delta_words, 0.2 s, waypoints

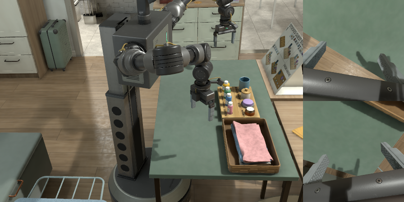R 169 888 1206, 0 100 0, 52 0 -85, 110. L 396 899 1924, 0 100 0, -95 0 -32, 109. Base. Camera 1081, -3 56 83, 100 6 0

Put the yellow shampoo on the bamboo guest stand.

done
